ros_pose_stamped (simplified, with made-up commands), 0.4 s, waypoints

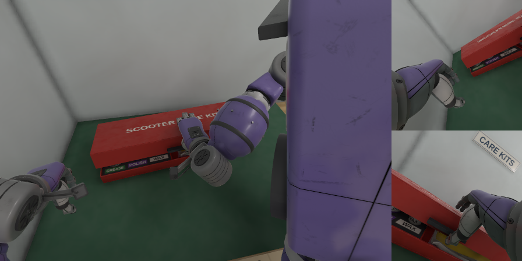R 538 -46 112, 56 -21 -80, 75 -29 59, 78, tips 14 -1 124, 21 92 125, 4 92 125, -13 92 121. L 508 284 143, 9 -2 -100, -98 17 -9, 43, tips 14 -17 124, 21 -76 125, 4 -76 125, -13 -77 122. Base. Camera 163 197 550, 58 -45 -68, -61 -79 0
right_pose: {position: {x: 0.5379, y: -0.0456, z: 0.1123}, orientation: {x: 0.783, y: 0.538, z: 0.178, w: 0.257}}
right_gripper: {position: 0.0777}
right_thumb: {thumb_x: 0.0145, thumb_y: -0.0009, thumb_z: 0.1241}
right_index: {index_x: 0.0214, index_y: 0.0918, index_z: 0.1252}
right_middle: {middle_x: 0.0037, middle_y: 0.0917, middle_z: 0.1253}
right_ring: {ring_x: -0.0126, ring_y: 0.0921, ring_z: 0.1212}
left_pose: {position: {x: 0.5084, y: 0.2845, z: 0.1426}, orientation: {x: -0.644, y: 0.764, z: -0.034, w: 0.029}}
left_gripper: {position: 0.0435}
left_thumb: {thumb_x: 0.0145, thumb_y: -0.0174, thumb_z: 0.1242}
left_index: {index_x: 0.0214, index_y: -0.0758, index_z: 0.1253}
left_middle: {middle_x: 0.0042, middle_y: -0.0760, middle_z: 0.1251}
left_ring: {ring_x: -0.0127, ring_y: -0.0767, ring_z: 0.1217}
base: {forward: 0.0000, left: 0.0000, turn_left: 0.000}

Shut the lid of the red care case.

right_pose: {position: {x: 0.5337, y: -0.0446, z: 0.0904}, orientation: {x: 0.773, y: 0.531, z: 0.198, w: 0.286}}
right_gripper: {position: 0.0773}
right_thumb: {thumb_x: 0.0147, thumb_y: 0.0017, thumb_z: 0.1249}
right_index: {index_x: 0.0214, index_y: 0.0944, index_z: 0.1252}
right_middle: {middle_x: 0.0038, middle_y: 0.0931, middle_z: 0.1253}
right_ring: {ring_x: -0.0126, ring_y: 0.0939, ring_z: 0.1212}
left_pose: {position: {x: 0.5085, y: 0.2845, z: 0.1425}, orientation: {x: -0.644, y: 0.764, z: -0.034, w: 0.028}}
left_thumb: {thumb_x: 0.0146, thumb_y: -0.0174, thumb_z: 0.1242}
left_index: {index_x: 0.0213, index_y: -0.0759, index_z: 0.1252}
left_ring: {ring_x: -0.0126, ring_y: -0.0768, ring_z: 0.1216}
